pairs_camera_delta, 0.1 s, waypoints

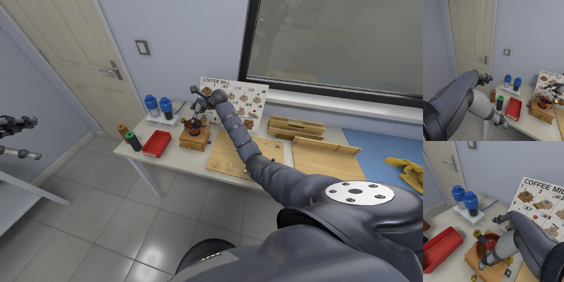R -98 -142 748, -55 58 60, -8 -75 65, 96, tips 15 -13 123, 24 101 126, 6 106 125, -10 40 66, -21 39 60. L -470 -10 370, 53 2 85, 50 80 -33, 96, tips 15 12 123, 21 -106 124, 4 -106 125, -13 -107 122, -28 -104 102. Base. Head -24 49. Camera 674, 0 -66 -75

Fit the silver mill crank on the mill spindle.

R: position x=+18 y=+5 z=-13 rotation rx=-0.3 ry=+0.0 rz=+0.3 thumb thumb_x=+0 thumb_y=+5 thumb_z=+2 index index_x=+0 index_y=-1 index_z=+0 middle middle_x=+0 middle_y=-3 middle_z=+0 ring ring_x=+0 ring_y=+1 ring_z=-1 little little_x=+0 little_y=+0 little_z=+0 | L: position x=+0 y=+0 z=+0 | base forward=+0 left=+0 turn_left=-0.1 | head pan=+0.8 tilt=+0.0
